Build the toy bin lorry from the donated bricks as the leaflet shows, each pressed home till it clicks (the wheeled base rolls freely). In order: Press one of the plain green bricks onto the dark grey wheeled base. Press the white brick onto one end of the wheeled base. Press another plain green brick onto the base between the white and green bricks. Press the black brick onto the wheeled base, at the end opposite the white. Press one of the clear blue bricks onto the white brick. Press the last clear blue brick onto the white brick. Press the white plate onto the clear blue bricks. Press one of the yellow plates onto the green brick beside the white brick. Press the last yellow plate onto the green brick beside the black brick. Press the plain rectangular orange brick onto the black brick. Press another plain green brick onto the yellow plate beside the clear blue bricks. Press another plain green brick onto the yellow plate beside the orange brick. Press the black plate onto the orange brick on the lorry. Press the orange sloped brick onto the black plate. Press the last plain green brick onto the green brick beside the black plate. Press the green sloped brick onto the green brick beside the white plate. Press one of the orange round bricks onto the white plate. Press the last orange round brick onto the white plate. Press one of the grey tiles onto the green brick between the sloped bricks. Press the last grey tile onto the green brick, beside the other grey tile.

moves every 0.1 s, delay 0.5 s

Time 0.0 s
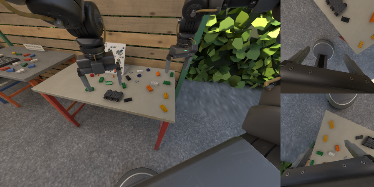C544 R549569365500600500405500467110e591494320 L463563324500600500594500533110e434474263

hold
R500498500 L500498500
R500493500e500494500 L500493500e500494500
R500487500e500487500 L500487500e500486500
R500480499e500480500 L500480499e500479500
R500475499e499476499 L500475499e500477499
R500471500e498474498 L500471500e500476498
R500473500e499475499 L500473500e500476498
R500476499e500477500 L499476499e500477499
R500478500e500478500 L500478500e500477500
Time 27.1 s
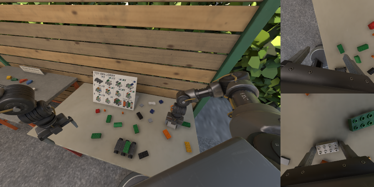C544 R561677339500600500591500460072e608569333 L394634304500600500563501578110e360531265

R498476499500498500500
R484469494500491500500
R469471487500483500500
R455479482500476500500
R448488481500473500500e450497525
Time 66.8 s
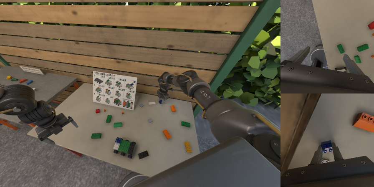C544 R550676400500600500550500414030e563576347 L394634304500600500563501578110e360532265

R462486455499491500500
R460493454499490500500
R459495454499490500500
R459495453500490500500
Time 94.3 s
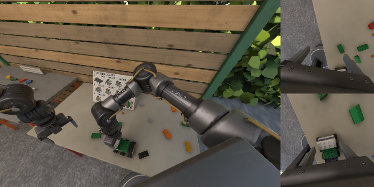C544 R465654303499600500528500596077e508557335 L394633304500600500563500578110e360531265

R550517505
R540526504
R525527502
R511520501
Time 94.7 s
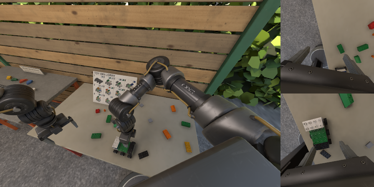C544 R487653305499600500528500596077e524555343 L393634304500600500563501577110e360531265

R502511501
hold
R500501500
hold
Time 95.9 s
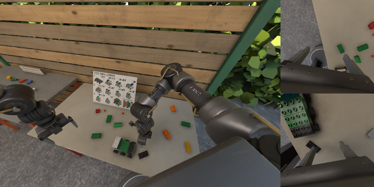C544 R504663306500600500528500596077e539565347 L394633304500600500563501578110e360531265

R500477500e500477500 L499477500e500476500
R500478500e500478500 L500478500e500477500
R501479500e500479500 L500479500e500478500
R501480500e500480500 L501480500e500480500
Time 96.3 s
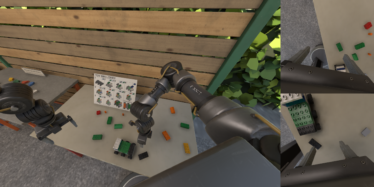C544 R504662307500600500528500596077e539565347 L394632304500600500563500578110e360532265

R500481500e500481500 L500481500e500480500
R500483500e500483499 L500483500e499482500
R500488500e500488499 L500488500e499486501
Le500493502
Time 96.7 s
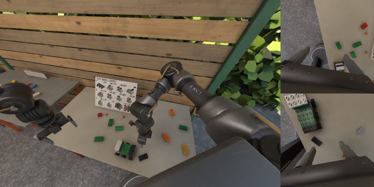C544 R504662306500600500528500596077e539564347 L394632304500600500563500578110e360531264

hold
hold
hold
hold
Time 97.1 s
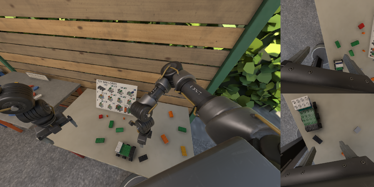C544 R504663307500600500528500596077e539564347 L393633304500600500563500578110e360531265

R510503499
R522508498500499500503
R537514497500497500500
R546517496500496500504
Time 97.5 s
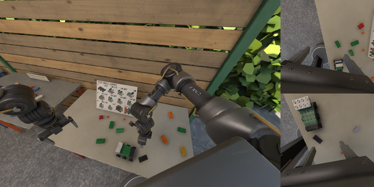C544 R504664306500600500528500596077e539565347 L394634304500600500563501578110e360532265

R552518495500496500500
R553519495500497500500e562527494
R554519495500497500500e568527488
R554520495500496499503e572524485
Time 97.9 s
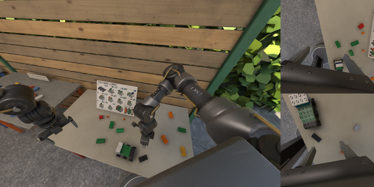C544 R509666306500600500527500596077e543567347 L394634304500600500563500578110e360532265

R553519495500496500500e576520477
R553519495500496500500e580517469 L500500500
R554519495500496500500
R554520495500496500500
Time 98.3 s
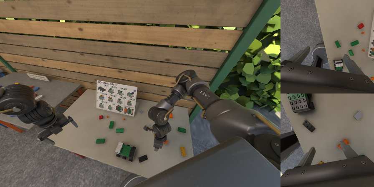C544 R532674304500600500522500598081e569578346 L394634304500600500563500578110e360532265

R554520496500496500500
R552520495500496500500
R547521496500497500500
R541521496500497500500
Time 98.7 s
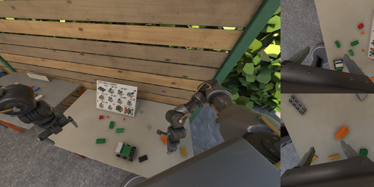C544 R552682302500600500516500599084e598584334 L393634304500600500563501578110e360532265

R529518498
R516514499501498501500
R505508500
hold
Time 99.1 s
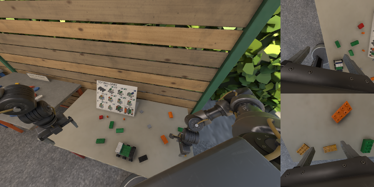C544 R572690300500600500512500599084e622583318 L393634304500600500563500578110e360532265

hold
hold
hold
hold
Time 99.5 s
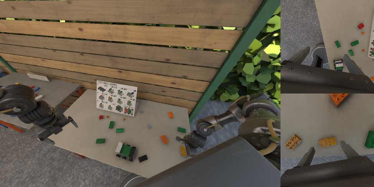C544 R581696299500600500509500600084e627583312 L393634304500600500563501578110e360532265

R500509500
R500517500499500499500
R500520500
R499516500
R500511500
R500506499
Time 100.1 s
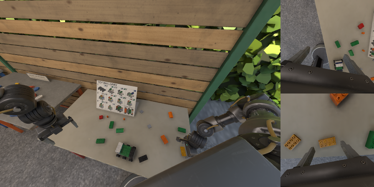C544 R580697300500600501509499600084e627583312 L393634304500600500563501578110e360532265

R500502500e498500502
Re498499503
hold
R500500499500500500467
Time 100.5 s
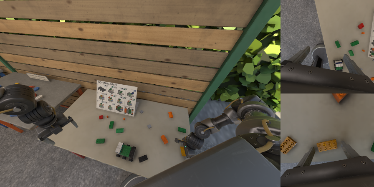C544 R580703299501600499509501600084e625587313 L393634304500600500563501578110e360532265

R500500500
hold
hold
hold
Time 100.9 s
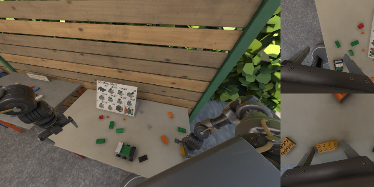C544 R580704300501600500509500600084e624588314 L393634304500600500563501578110e360532265

hold
hold
hold
R500487500
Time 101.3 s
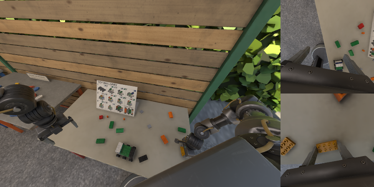C544 R580704300500600500509500600062e624588314 L393634304500600500563501578110e360532265

R497474500500500501500
R482468500500501501500
R464470499500502500500
R448478500500503500500
R441485501500503499500e440517543
R439491500500503499500e427518545
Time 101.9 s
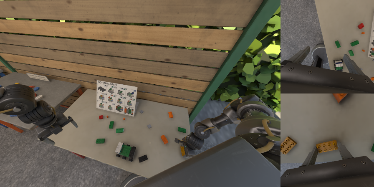C544 R580699300500600500509500600062e625585313 L393634304500600500563501578110e360532265

R439492500500503499500
R438492499500503500500
R438492499500503500500
R438493500500504500500
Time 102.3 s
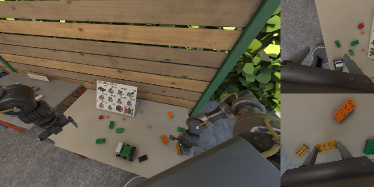C544 R565691300499600500512500599062e619586320 L393634304499600500563501578110e359532265

R439493500500504500500e424500513
R438492500500503500500
R439492499500503500500
R439492499500503500500
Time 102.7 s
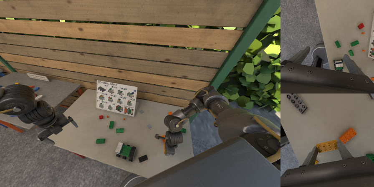C544 R542687299500600500515500599062e590592335 L393634304500600500563501578110e360532265

R439492499500503500500e440492495
R439492500500503500500e438483494
R440493500500503500500e442482491
R442494500500503501500e450487488
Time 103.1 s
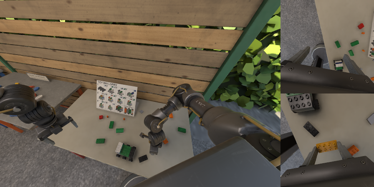C544 R518684300500600500520500598062e560593341 L394634304500600500563501578110e360532265

R447495499500503501500
R457499500
R466502500500502500500
R477504500
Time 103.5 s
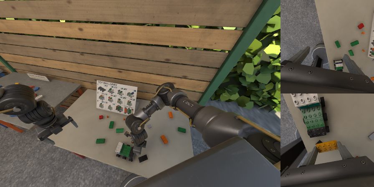C544 R491681300500600500524500597062e530587339 L393634304500600500563501578110e360532265

R485504500
R494503500
R498502500
hold
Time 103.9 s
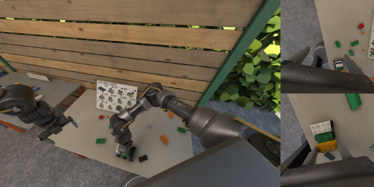C544 R474680300500600500527500596062e519586335 L394634304500600500563500578110e360532265

hold
hold
hold
hold
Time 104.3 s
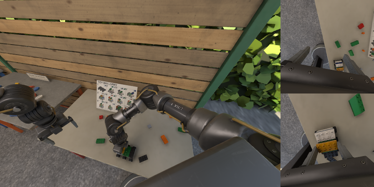C544 R469682300500600500528500596062e513587332 L394634304500600500563501578110e360532265

hold
R502504500
R503508501501499500500
R502510501
R500509500
R499512499
R500515500
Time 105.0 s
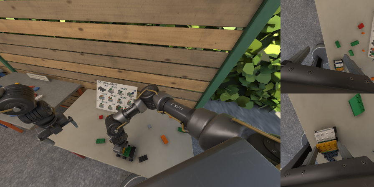C544 R469682300500600500528500596062e513587332 L394634304500600500563501578110e360532265

R500513501
R499508500
R498504499
R499502498
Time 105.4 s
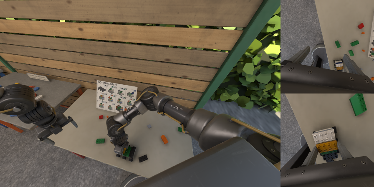C544 R469686300500600500527500596062e514589331 L393634304500600500563501578110e360532265

R500505498
R500508499
R500509500
R501512500
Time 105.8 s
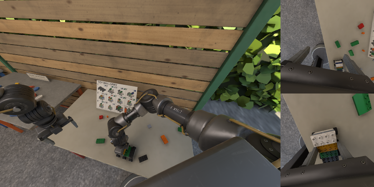C544 R469690300500600500527500596062e513592329 L393634304500600500563501578110e360532265

hold
R502510500
R502510500500500500500
hold
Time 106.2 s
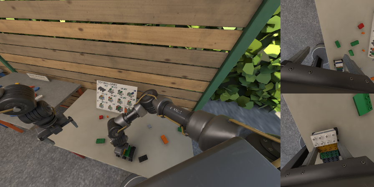C544 R468691300500600501527499596062e513593329 L393634304500600500563500578110e360532266

hold
hold
hold
hold
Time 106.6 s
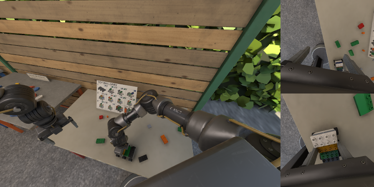C544 R468691300500600500527500596062e513593329 L393634304500600500563500578110e360532266

hold
hold
R501505500
R501501500500500500515
R501500500
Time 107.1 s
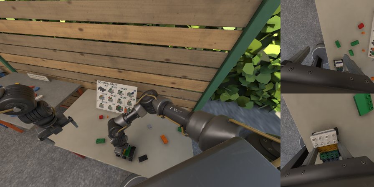C544 R468691301500600500527500596062e513593329 L393634304500600500563500578110e360532266

hold
hold
R500499500
hold
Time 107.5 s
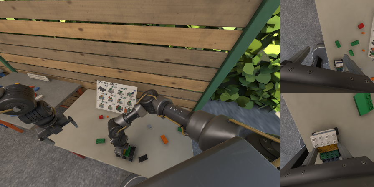C544 R469691300500600501528500596062e513593329 L393633304500600500563500578110e360532266

hold
hold
R500487500
R503475500
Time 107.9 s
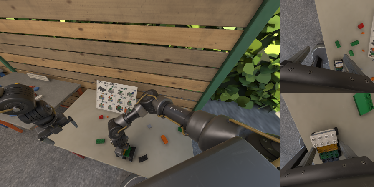C544 R469691300500600500527500596077e514593329 L393633304500600500563500578110e360532265

R516468500
R533473499500502500500
R547485499500512500500
R556497500499524500503
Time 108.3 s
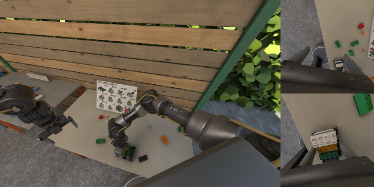C544 R469691300500600500527500596077e514593329 L394633304500600500563501578110e360532265

R559506500499533500500e548509514
R559508500500537500500e543501513
R558508500500539499500e544501511
R557508500499539499500e549505507
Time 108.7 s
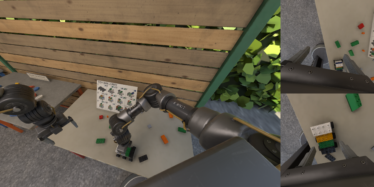C544 R479679300499600501533499595077e522586336 L394634304500600500563500578110e360532265

R557508500499539500500e557509504
R558509500500539500503
R559509501500539500500
R558509501500539500500
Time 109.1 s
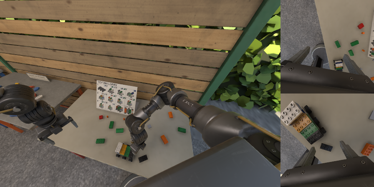C544 R502682300499600501572500569080e539588341 L393634304500600500563501578110e360532265

R558508500500539500500
R556508498500539500500
R556508494500539500500
R556508488500539500500e569495471
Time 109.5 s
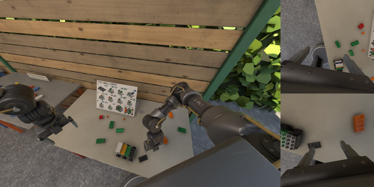C544 R521685300500600500596500529083e557591342 L394633304500600500563500578110e360532265

R552507479500538500500
R547506470500539500500
R535504459500538500500
R525502451500537500500
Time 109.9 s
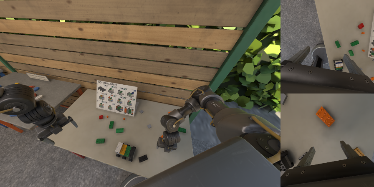C544 R544688300500600500597500476083e585592337 L394633304500600500563500578110e360532265

R515503448500530500500
R511506450500522500500
R507509463500512500500
R505509478
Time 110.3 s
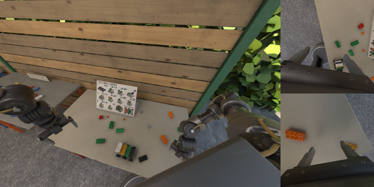C544 R563691290500600500572500430083e610592324 L393634304500600500563501578110e360532265

R502507492
R500503498
hold
hold
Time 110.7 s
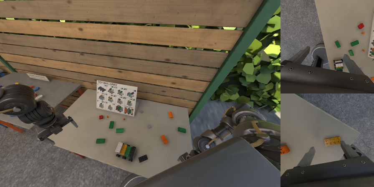C544 R570692271501600500541500409083e622597310 L394634304500600500563500578110e360532265

hold
hold
R499511501e494505504
R497521502e490511503
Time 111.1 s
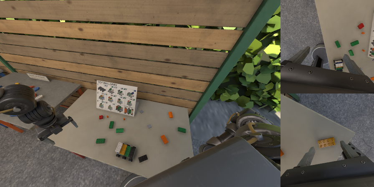C544 R570695267501600500539500408083e625599303 L393634304500600500563501578110e360532265

R497523502500499500500
R499516500
R500510500
R500506499
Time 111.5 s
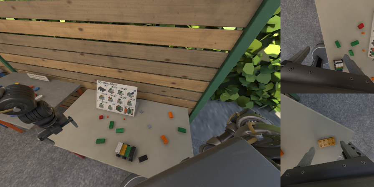C544 R570695268500600500539500408083e625599303 L393634304500600500563501578110e360532265

R500503500
hold
hold
R500500500500500500468
